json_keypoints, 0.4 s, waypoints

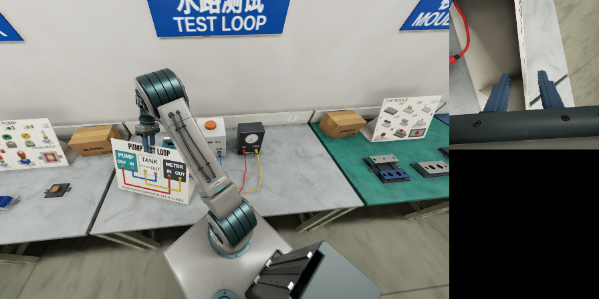R 579 53 249, -29 41 -86, -50 70 50, 36. Base. Head -42 50. Camera -19 98 803, 48 -43 -77, -67 -74 0
{"arm": {"points": [613.3, 3.8, 352.7, 592.7, 33.6, 235.0, 564.7, 72.8, 263.1]}, "base": [0.0, 0.0, 0.000], "head": [-0.733, 0.871]}

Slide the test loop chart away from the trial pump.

{"arm": {"points": [618.9, -4.0, 368.1, 598.0, 25.6, 250.4, 569.7, 64.6, 278.5]}, "head": [-0.730, 0.871]}
